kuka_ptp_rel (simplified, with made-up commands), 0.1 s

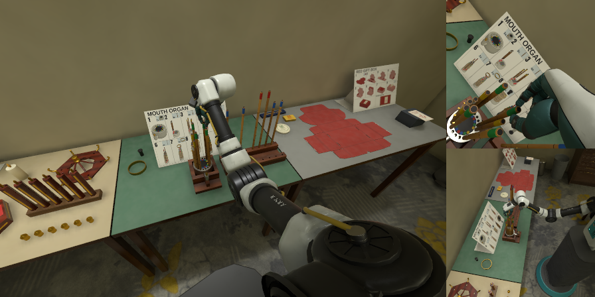R joints 47 12 79 16 -89 -9, 634 -308 307, 2 -1 -100, 99 13 2, 6, tips 15 32 124, 16 62 126, 7 44 66, -10 42 59, -22 40 54. Torso joints 456. Base. Head -32 44. Camera 62 -48 762, 61 -38 -70, -53 -85 0

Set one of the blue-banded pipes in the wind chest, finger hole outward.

PTP_REL {A1 1.29, A2 0.03, A3 0.28, A4 -0.02, A5 -1.56, A6 0.17}
GRIP(9.5)
